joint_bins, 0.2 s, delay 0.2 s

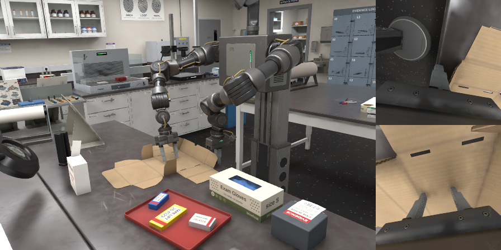R joints 78 12 -117 77 -45 2 64, 529 -63 17, -1 26 -97, -100 -5 0, 60. L joints 75 15 -116 110 -66 -24 97, 368 116 19, 0 -1 -100, 100 4 0, 0. Torso joints 940. Base. Camera 1174 1160 582, -50 -82 -28, -84 53 -4

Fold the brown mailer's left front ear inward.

128 128 128 128 128 128 128 139 128 128 128 128 128 128 128 0 128 128 128 128
